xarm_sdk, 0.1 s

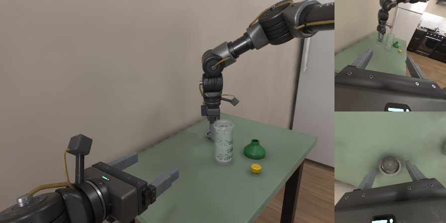R 559 -490 27, 0 0 -100, -46 89 0, 82. L 482 -8 190, -3 -99 -17, -100 3 0, 92. Camera 247 248 432, 55 -76 -36, -83 -56 -9
right.set_servo_cartesian([558.8, -489.8, 27.0, -179.9, 0.0, -152.4])
right.set_gripper_position(632)
left.set_servo_cartesian([482.4, -7.7, 190.0, 179.5, -80.3, -91.2])
left.set_gripper_position(712)

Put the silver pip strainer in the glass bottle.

right.set_servo_cartesian([558.2, -490.1, 21.5, -179.9, 0.0, -152.4])
right.set_gripper_position(323)
left.set_servo_cartesian([482.2, -7.7, 190.2, 179.6, -80.3, -91.3])
